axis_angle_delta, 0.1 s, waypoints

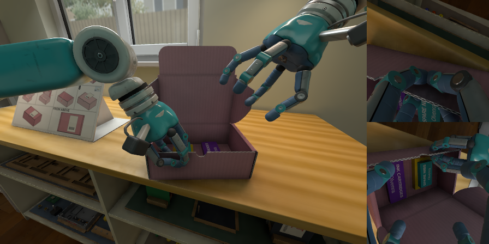R 409 -113 184, 0 61 -79, 69 58 44, 90, tips 0 -52 123, 52 0 123, 0 52 123, -47 0 123. L 391 7 53, 1 -46 -89, -71 62 -33, 0, tips 0 6 122, 7 0 122, 0 -8 122, -8 0 122. Base. Head 0 24. Camera 169 0 238, 91 0 -41, 0 -100 0

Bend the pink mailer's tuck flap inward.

right position: -0.2 -0.5 2.7; rotation: -0.42 -0.73 0.54 18.4; gripper: 12.6; thumb: 0.0 -1.8 0.0; index: 2.0 0.0 0.0; middle: 0.0 2.0 0.0; ring: -2.5 0.0 0.0
left position: -0.1 0.0 -0.9; rotation: 0.69 0.72 0.05 0.9; gripper: 0.0; thumb: 0.0 -3.0 -2.7; index: -4.0 0.0 -4.3; middle: 0.0 3.7 -4.0; ring: 3.9 0.0 -4.1
base: 0.0 0.0 0.0
head: -0.4 0.0
